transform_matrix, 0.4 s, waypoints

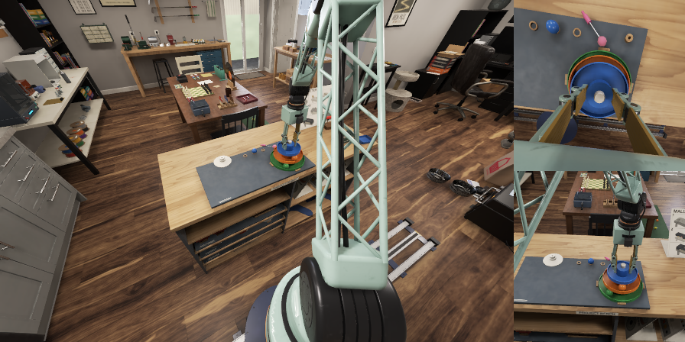R 735 -413 144, 0 0 -100, 0 -100 0, 60. Camera 52 172 773, 63 -33 -70, -46 -89 0
matrix: 1.000 0.000 0.001 0.735 0.000 -1.000 -0.005 -0.413 0.001 0.005 -1.000 0.144; gripper: 0.060

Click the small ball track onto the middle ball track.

matrix: 1.000 0.000 0.000 0.735 0.000 -1.000 -0.005 -0.413 0.000 0.005 -1.000 0.147; gripper: 0.048
